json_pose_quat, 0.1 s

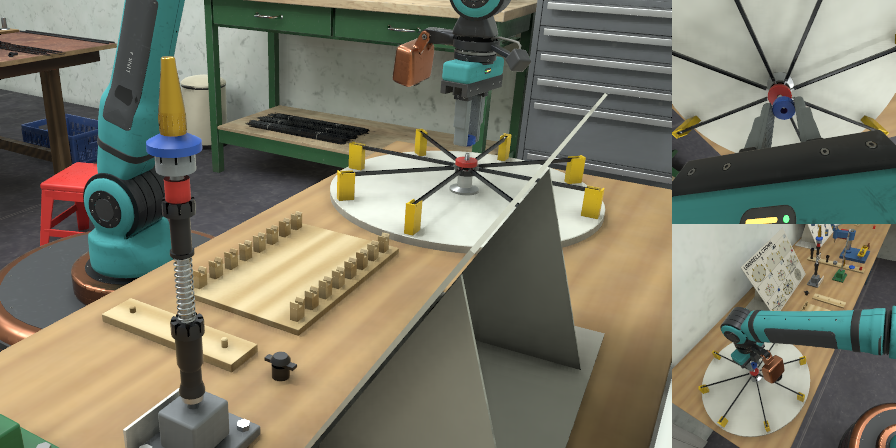R 701 282 99, 0 0 -100, 13 -99 0, 27. Camera 1351 -613 403, -67 63 -39, 68 73 2
{"arm": {"position": [0.701, 0.282, 0.099], "rotation": [0.002, 0.998, 0.065, -0.001], "gripper": 0.027}}

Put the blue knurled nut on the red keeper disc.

{"arm": {"position": [0.701, 0.289, 0.090], "rotation": [-0.001, 0.998, 0.066, -0.001], "gripper": 0.021}}
